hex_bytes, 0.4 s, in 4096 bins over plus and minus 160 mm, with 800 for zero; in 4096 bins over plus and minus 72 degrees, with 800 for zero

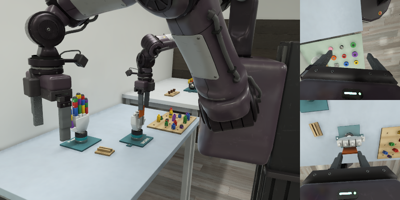R -16 290 1047, 0 100 0, 42 0 91, 47. L -212 196 497, 0 100 0, 76 0 -65, 110. Base. Camera 466, 1 24 97, 100 -5 0

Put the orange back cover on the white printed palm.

832801815800800800A9F800800800800800800000800800800
